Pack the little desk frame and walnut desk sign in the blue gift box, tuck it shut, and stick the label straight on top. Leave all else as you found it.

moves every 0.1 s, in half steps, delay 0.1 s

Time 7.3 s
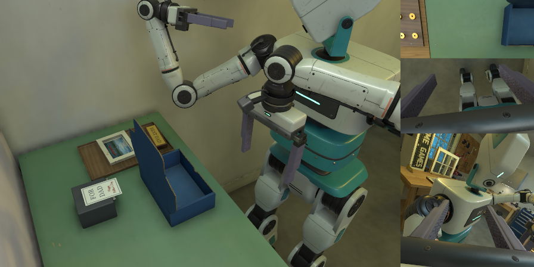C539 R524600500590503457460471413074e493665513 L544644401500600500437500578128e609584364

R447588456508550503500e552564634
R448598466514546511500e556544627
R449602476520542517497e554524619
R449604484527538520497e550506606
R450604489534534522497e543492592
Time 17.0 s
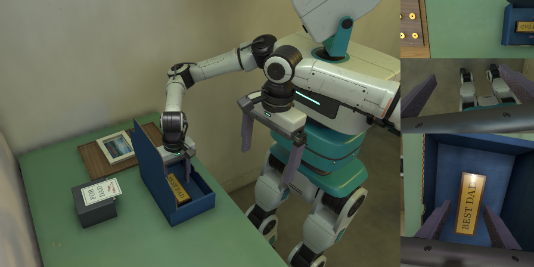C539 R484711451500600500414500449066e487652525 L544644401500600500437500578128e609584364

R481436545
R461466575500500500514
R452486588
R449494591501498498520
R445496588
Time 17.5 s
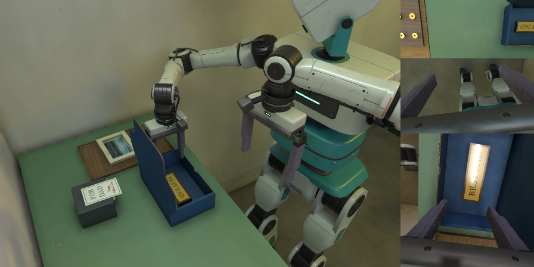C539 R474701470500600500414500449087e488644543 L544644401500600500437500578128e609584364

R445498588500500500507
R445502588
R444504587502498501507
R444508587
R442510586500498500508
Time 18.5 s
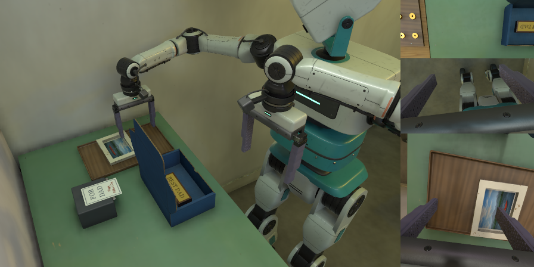C539 R438706512501600500415501447125e495637560 L544644401500600500437500578128e609584364

R415520466501500503503
R434516462501500503500
R455510471
R475504484
hold
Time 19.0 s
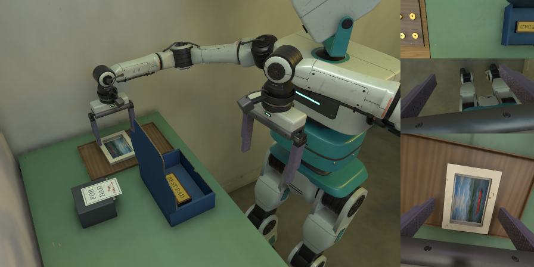C539 R423709505501600500416501446128e487642542 L544644401500600500437500578128e609584364

hold
hold
R500522500
R500542500
R500544500500498500500
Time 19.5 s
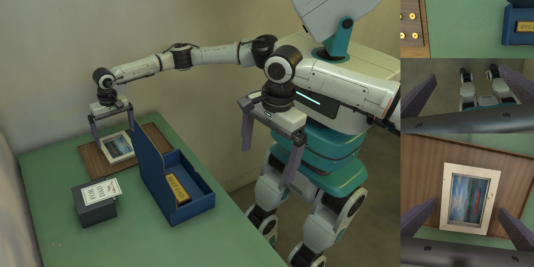C539 R423714505500600500416500446128e488643542 L544644401500600500437500578128e609584364

R499536502
R500532500
R500528500
R500516500
hold
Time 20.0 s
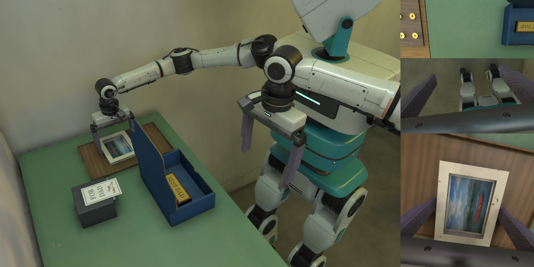C539 R423722505500600500416500446128e488646541 L544644401500600500437500578128e609584364

hold
R500500500500500500482
hold
hold
hold
hold
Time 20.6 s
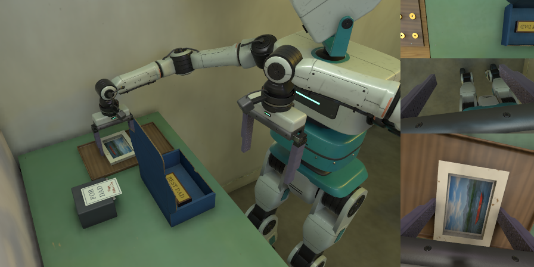C539 R423722505500600500416500446119e488646541 L544644401500600500437500578128e609584364

hold
R502476501
R507452504
R531444518
R559448531500502500500
R580454535
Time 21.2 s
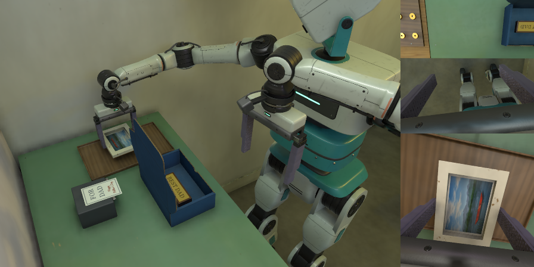C539 R429711509499600501416500446119e491641552 L544644401500600500437500578128e609584364

R591458525
R591464492499502497500
R588472457
R577482428
R567488415
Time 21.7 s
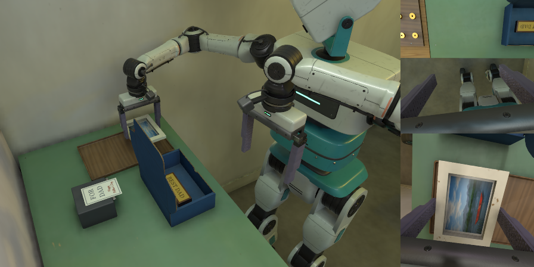C539 R453702503499600501415500447119e497636564 L544644401500600500437500578128e609584364

R561490409
R560490408498502499500e474520452
R560494408e472520444
R560498408e474526438
R560500408e475526429
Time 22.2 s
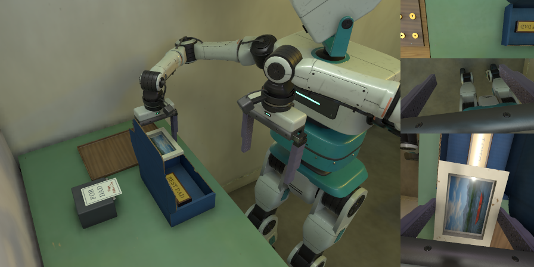C539 R470700478500600500414500448119e490642549 L544644401500600500437500578128e609584364

R559502409500502500500
R556504410
R554506413498500499500
R542504432
R529502455
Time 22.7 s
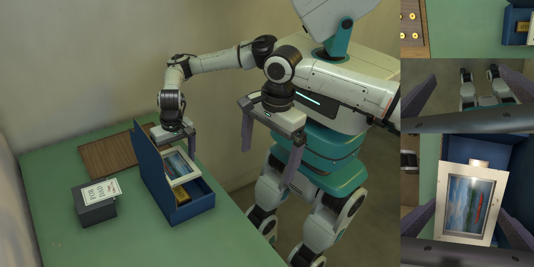C539 R484702454500600501414500449119e486648528 L544644401500600500437500578128e609584364

R514500478
R504500493
hold
hold
R489510495
R482524491
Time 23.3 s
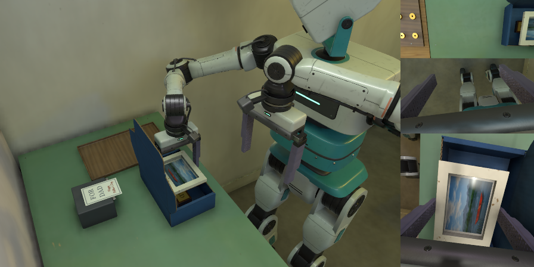C539 R486702451500600500414500449119e486649525 L544644401500600500437500578128e609584364

R488536492
R497542498
R500542500
R500538500
R500530500
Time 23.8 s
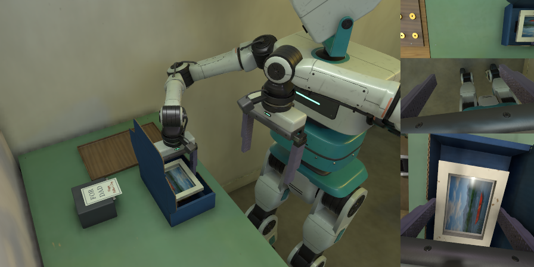C539 R484713450500600500414500449119e487653525 L544644401500600500437500578128e609584364

R500524500500500500510
R500512500500500500504
R500500500
R500482500
R500464500
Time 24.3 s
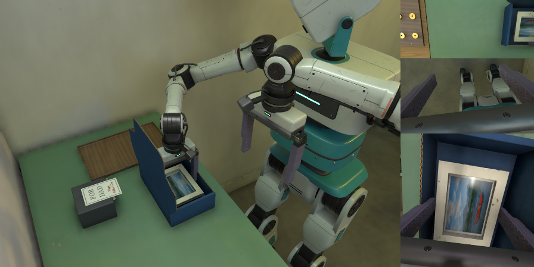C539 R484716450500600500414500449123e487654525 L544644401500600500437500578128e609584364

R500452500
R502450504
R505454503
R508460503
R505476503
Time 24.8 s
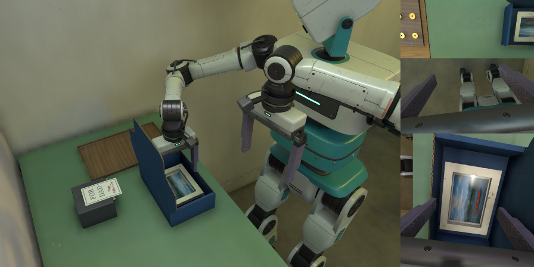C539 R485704451500600500414500449123e486649525 L544644401500600500437500578128e609584364

hold
hold
hold
B499500496
B496500484
B492500467
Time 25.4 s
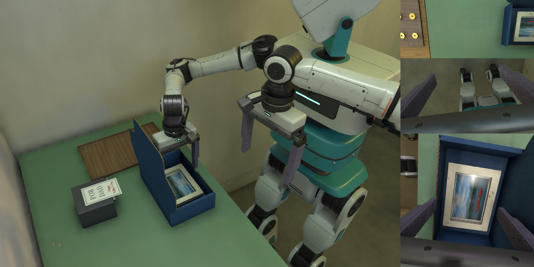C539 R485702452500600500414500450123e487649527 L544644402500600500438500578128e607584364

B489500452
R500500504500502500500 L500500504 B487501442
L499500502 B485501436
B485501435
B486501440
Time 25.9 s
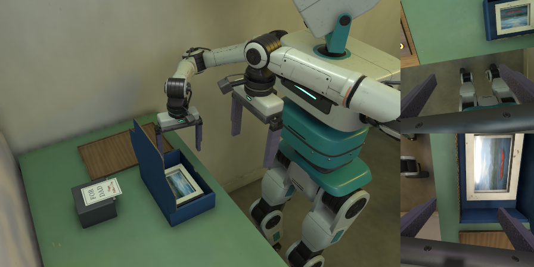C539 R488702482500600500405500470123e507649557 L535644421500600500455500590128e588584371

B489501451
B492500465
R499500497 B496500481
hold
R499500497 L499500497
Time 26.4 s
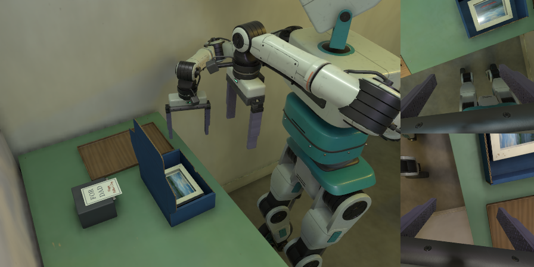C539 R493702502500600500401500483123e520649570 L531644434500600500469500595128e578584376

R499500497
hold
hold
hold
hold
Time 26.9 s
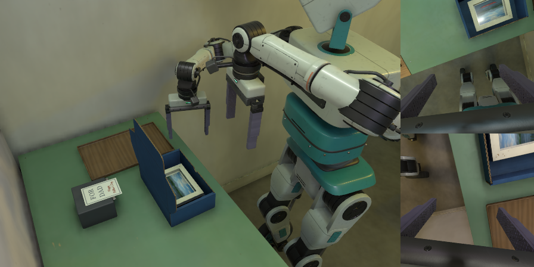C539 R493702501500600500401500483123e519649569 L531644434500600500468500595128e579584376

R490488493502498501494 L488506492499488502494
R475476486502494504483e485478483 L475512486500474504482
R465468480501492506500e481468478 L462520478500460504500
R459460476501492506477e478460471 L454524472498448506474
R454454472503490507500e476458463 L447526471499442509500
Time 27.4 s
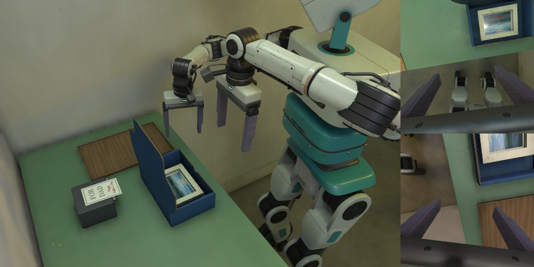C539 R486695497497600502403497478095e515642564 L524648429497600498442499581097e578585376

R449452472505488508487e478458460 L447526468499442509488
R449450472505488508500e481460456 L447528468499442509500
R447448471502490508488e484456461 L447528468499442509487
R447450471502490508500e487460458 L447528468499442509500
R447448471503488509488e488464452 L447526468497442508488
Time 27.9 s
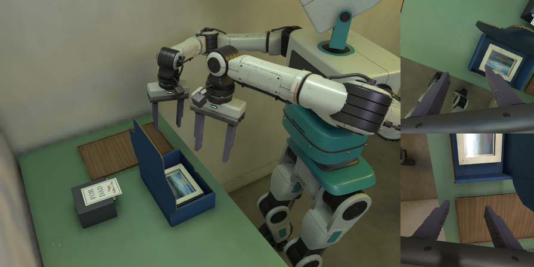C539 R472681489490599504406492467070e510631552 L509656420491599494407494537072e574586379

R447452468503488509500e490466449 L448526466497442508500
R444454469503488509487 L448526466499440509487
R442460468503488509500 L449528469499440509500
R441468466503488509490 L449528469497442508489
R442480468502490508500 L451526468497446508500
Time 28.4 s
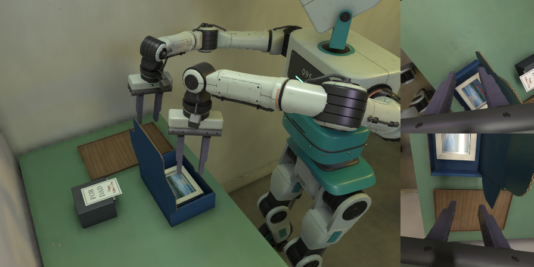C539 R456669480482598506411486456035e509622536 L494663411490599487403488481035e567590385

R447488471502490508495 L455522471499450509494
R458494477502492508500 L465518477497460508500
R469500482501494506500 L475512484498472506500
R482502491 L488506492500484504500
L497502498
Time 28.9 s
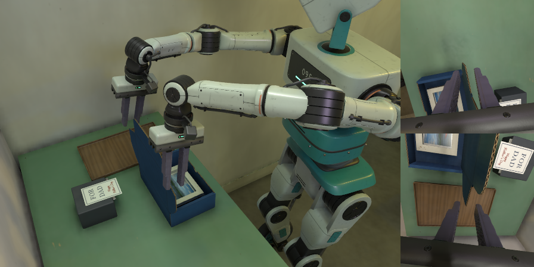C539 R446668474477597506415483450030e510619525 L486668406490598482415483450029e562594390

hold
hold
R500518500 L499516502
R500534500500500500497 L499532502
R502540504 L502540504
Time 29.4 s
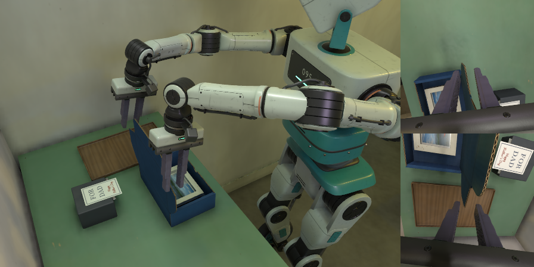C539 R446671474477597506415483450030e510621526 L486671406490598482415482450029e561595389

R504536505 L505536503501500498494e497506501
R508530505501500498500 L509530504e497504501
R513526506501500498494 L512524508
R513522509501500498500 L513522506501500498500
R513520509501500498497 L512520508
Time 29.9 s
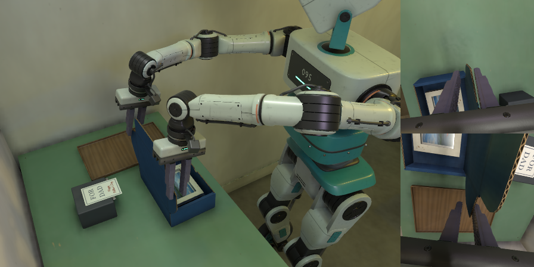C539 R448679476477597507415484450021e509625530 L488679407491598483415483450023e561597389

R508512505 L508512505501500498495
R503504502
hold
R501500498500500500494 L500500500500500500494
hold
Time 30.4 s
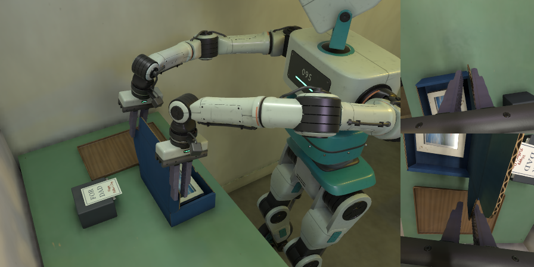C539 R450681476478597507415484450012e509626531 L489681408492598483415484450013e561597388

R500500500500500500496 L500500500500500500496
hold
R500500500500500500497 L500500500500500500497
hold
R500500500500502500500 L500500500500498500497
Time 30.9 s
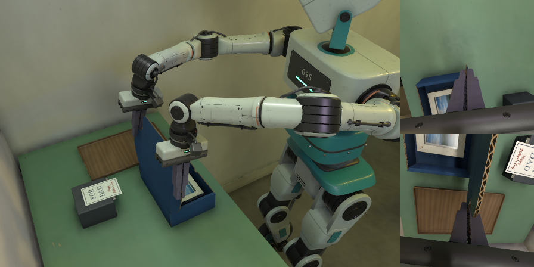C539 R450681476478597507415484450002e509626531 L489681408492598483415484450002e561597388

R503500502498512499500 L503500502502490501500
R508500503496522500497 L507502507501478503500
R511502505494530498500 L511502509502470504504
R514502504494534498500 L512502510504466505500
R515502503494536498504 L510504511505464503500
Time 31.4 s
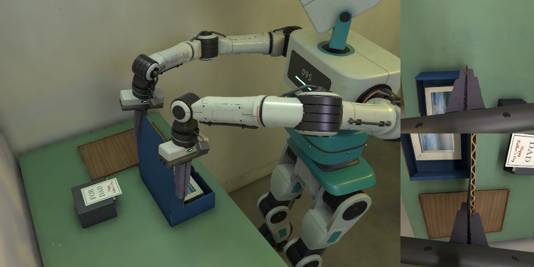C539 R452682477480598508406484470002e509627532 L492681410493598484428484433002e562596388

R515502503494536498500 L508502513505464503500
R516502501494536498500 L508502513505464503500
R516502501494536498500 L508502513505464503500
R514502500493536496500 L507502514505464503500
R514502497493536496500 L507502514505464503500
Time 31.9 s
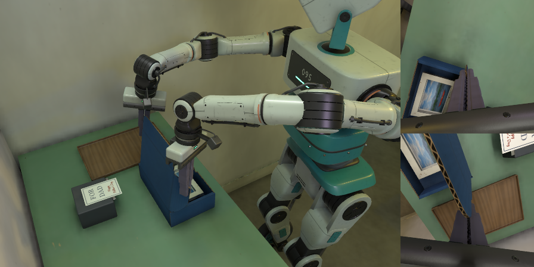C539 R456682478486599509401486505002e509628532 L494682413494599487456485412002e562595389

R515502495494536498500 L506504516505464503500
R517502496494536498500 L505504515506464506500
R515502495492536497500 L504504517506464506500e502488508
R515502495492536497500 L502504516506464506500
R513502494492536497500 L502504516506464506500
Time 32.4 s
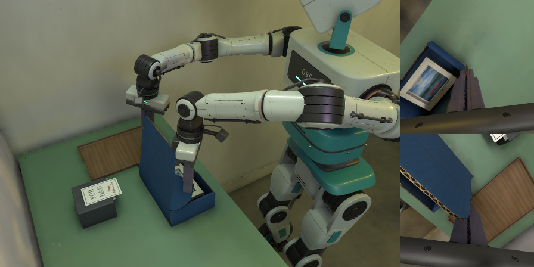C539 R460683477491599507409489539002e509630533 L495683417494599489490489401002e562593390

R514502493492536497500 L501502517506466506500
R514502493494536498500 L501504517506466506500
R514502493493536500500 L501504517506466506500e499502497
R514502493490536501500 L500504519505466508500e500506493
R514504493490534501500 L501506517503466509500
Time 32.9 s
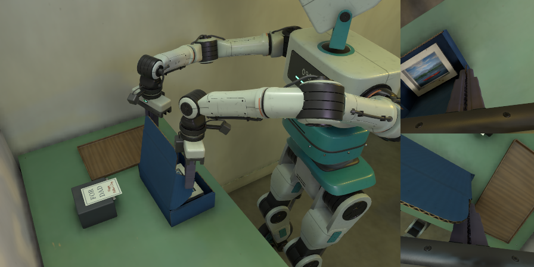C539 R464684475493600502428494569002e509632536 L496684421492599491524494403002e562592390

R514506493488534504500 L502508518504466512500
R516506494487534506500e505530532 L502508518502468516500
R518510495485530509500e507532540 L505512518500470519500e507486504
R520516499481526514500 L508516517498474522500e506492499
R519520503481520519500 L512522518494480527500e502492504
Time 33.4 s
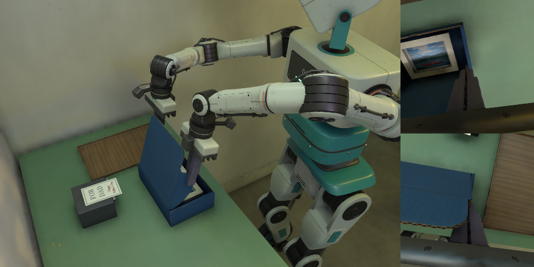C539 R469687474484598490451500587002e510640547 L497686426478597487551500414002e564589391

R520524506480512523500 L516526515490486530500e498492511
R521526509480506527500 L519530515486492529500e491504513
R518530509482504529500 L518532512485496531500e482524510
R515530507482502529500 L516534508483498530500e474534514
R513530509484500528500 L513532509484500528500e470534528
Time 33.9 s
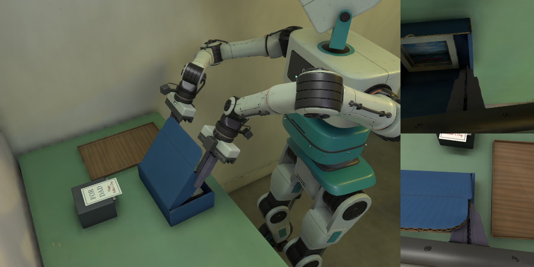C539 R474694476457586473456506590002e518650566 L501694429451583472556505417002e560591396

R510528507486500525500 L510530507486500525500e470540528
R509522504488500518500 L507524504490500520500e474546514
R504510500493500510500 L503514502495500511500e486532503
hold
R500500500 L500502500
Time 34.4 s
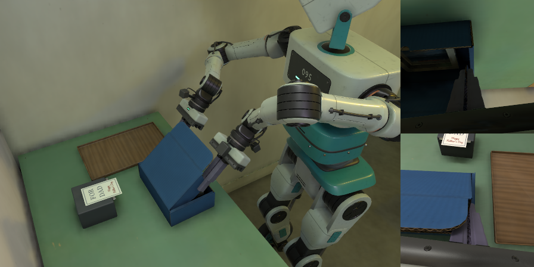C539 R476699477445576466455507589002e524654574 L503698430439571465555507417002e555599400

hold
L500500500500500500500
hold
hold
hold
L500500500500500500520
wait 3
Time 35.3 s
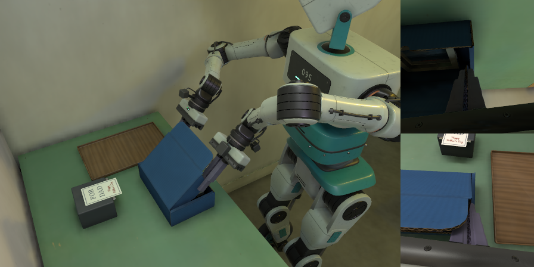C539 R476699477446577466455507589002e524654574 L503698431439572466555506417022e555599400

hold
L511490505e501504491
L529480514500498500500e503506485
L542472516e504498491
L548466510500498500500e509482494
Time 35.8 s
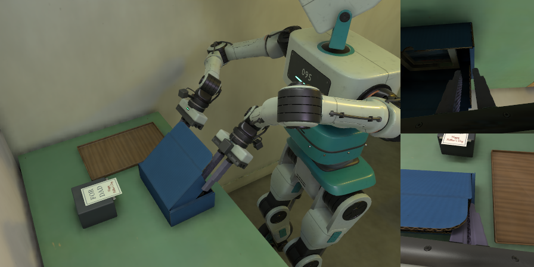C539 R476699477446577466455507589002e524654574 L507696433440572465555507417022e556600398

L545464479502498497500e525468469
L534466443503502492500e548464433
L509450442503504485500e565452425
L481426464505506477497
L463420502511510476500
